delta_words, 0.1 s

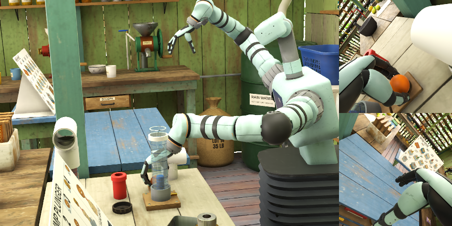R 44 239 2113, 0 100 0, -100 0 3, 81, tips 13 -10 103, 18 89 104, 3 90 105. L -65 570 1477, 0 100 0, 99 0 12, 33, tips 13 -15 104, 18 -61 105, 3 -60 105. Base. Camera 601, -1 23 97, 100 4 0

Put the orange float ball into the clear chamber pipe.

R right 0 L right 0 close 16t501490498i500507499m500504499 B500500500
